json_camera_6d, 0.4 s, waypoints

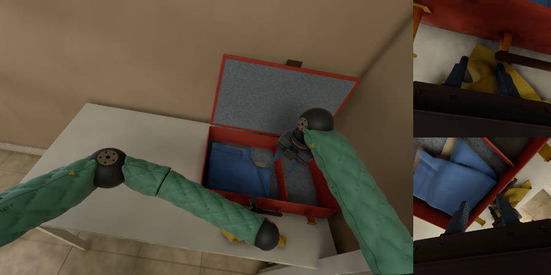R 276 94 677, -12 64 76, 68 61 -41, 50. L 163 327 767, -5 18 98, 99 17 2, 50. Base. Camera 799, 12 -64 -76
{"right": {"position": [0.276, 0.094, 0.677], "rotation": [0.725, -0.465, 0.508, 0.677, 0.613, -0.407], "gripper": 0.050}, "left": {"position": [0.163, 0.327, 0.767], "rotation": [0.161, -0.970, 0.182, 0.986, 0.167, 0.019], "gripper": 0.050}, "base": [0.000, 0.000, 0.000]}

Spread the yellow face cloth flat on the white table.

{"right": {"position": [0.276, 0.094, 0.677], "rotation": [0.725, -0.465, 0.508, 0.677, 0.613, -0.407], "gripper": 0.050}, "left": {"position": [0.162, 0.329, 0.776], "rotation": [0.161, -0.970, 0.182, 0.986, 0.167, 0.018], "gripper": 0.050}, "base": [0.000, 0.000, 0.000]}
